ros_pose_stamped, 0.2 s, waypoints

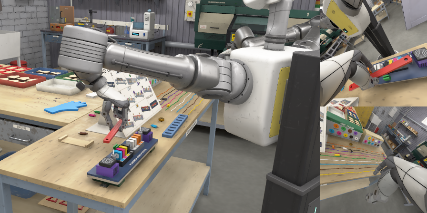R 543 -372 197, 0 0 -100, 98 -21 0, 43, tips 12 10 134, 17 92 135, 7 47 80, -11 44 71. L 380 378 119, 1 0 -100, 65 76 0, 5, tips 16 -36 133, 19 -66 135, 7 -49 68, -11 -47 60. Base. Camera -518 950 551, 72 -62 -31, -64 -77 5
right_pose: {position: {x: 0.5434, y: -0.3717, z: 0.1975}, orientation: {x: -0.777, y: -0.630, z: -0.001, w: 0.000}}
right_gripper: {position: 0.0432}
right_thumb: {thumb_x: 0.0120, thumb_y: 0.0101, thumb_z: 0.1339}
right_index: {index_x: 0.0166, index_y: 0.0920, index_z: 0.1352}
right_middle: {middle_x: 0.0067, middle_y: 0.0470, middle_z: 0.0797}
right_ring: {ring_x: -0.0107, ring_y: 0.0438, ring_z: 0.0711}
left_pose: {position: {x: 0.3801, y: 0.3776, z: 0.1193}, orientation: {x: 0.349, y: 0.937, z: 0.001, w: 0.003}}
left_gripper: {position: 0.0049}
left_thumb: {thumb_x: 0.0163, thumb_y: -0.0362, thumb_z: 0.1334}
left_index: {index_x: 0.0187, index_y: -0.0658, index_z: 0.1351}
left_middle: {middle_x: 0.0072, middle_y: -0.0489, middle_z: 0.0675}
left_ring: {ring_x: -0.0108, ring_y: -0.0468, ring_z: 0.0601}
base: {forward: 0.0000, left: 0.0000, turn_left: 0.000}

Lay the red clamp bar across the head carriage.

right_pose: {position: {x: 0.5435, y: -0.3716, z: 0.1975}, orientation: {x: -0.777, y: -0.630, z: -0.001, w: 0.000}}
right_gripper: {position: 0.0435}
right_thumb: {thumb_x: 0.0118, thumb_y: 0.0102, thumb_z: 0.1339}
right_index: {index_x: 0.0166, index_y: 0.0926, index_z: 0.1355}
right_middle: {middle_x: 0.0068, middle_y: 0.0468, middle_z: 0.0793}
right_ring: {ring_x: -0.0108, ring_y: 0.0438, ring_z: 0.0712}
left_pose: {position: {x: 0.3432, y: 0.3673, z: 0.1247}, orientation: {x: 0.441, y: 0.898, z: 0.002, w: -0.001}}
left_gripper: {position: 0.0000}
left_thumb: {thumb_x: 0.0203, thumb_y: -0.0642, thumb_z: 0.1214}
left_index: {index_x: 0.0218, index_y: -0.0380, index_z: 0.1225}
left_middle: {middle_x: 0.0072, middle_y: -0.0487, middle_z: 0.0682}
left_ring: {ring_x: -0.0108, ring_y: -0.0469, ring_z: 0.0602}
